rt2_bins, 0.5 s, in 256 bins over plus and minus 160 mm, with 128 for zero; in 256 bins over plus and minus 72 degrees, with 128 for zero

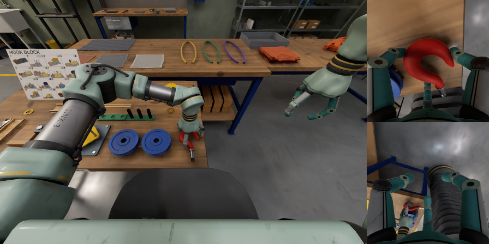R 415 -410 1056, 0 0 -100, -98 20 0, 64, tips 0 -40 146, 35 20 147, -35 20 146. L 438 -27 851, 0 0 -100, 25 -97 0, 93, tips 0 55 146, 46 -28 146, -47 -28 146. Base. Head 0 50. Camera 104 -3 1365, 64 0 -77, 0 -100 0

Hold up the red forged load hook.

0 128 128 128 128 128 128 141 128 128 128 128 128 128 128 128 128 128 128 197 128 128 128 115 128 128 128 128 128 128 128 128 128 128 128 128 128 128
